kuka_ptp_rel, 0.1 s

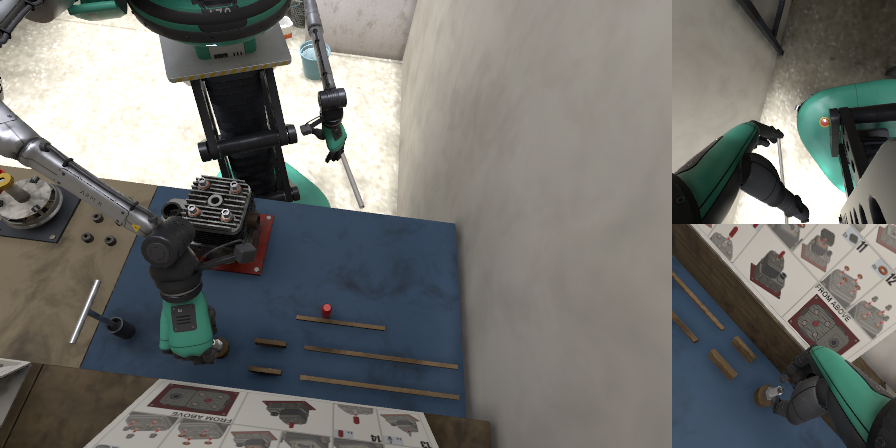R joints 101 29 -122 79 60 -48 80, 636 -158 854, -1 0 -100, 98 -17 -1, 13, tips 15 27 125, 15 66 126, 6 43 74, -10 40 66, -21 39 59. L joints -49 5 0 124 1 -75 34, 74 213 635, -60 -27 -76, -63 -43 65, 96, tips 15 12 123, 21 -106 124, 4 -106 125, -13 -107 122, -28 -104 102. Torso joints 269. Base. Camera 811 -29 1522, -44 20 -87, 31 95 6

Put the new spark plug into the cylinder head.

R: PTP_REL {A1 -0.57, A2 -0.26, A3 -0.02, A4 -0.51, A5 -0.35, A6 0.30, A7 0.21}
R: GRIP(12.9)
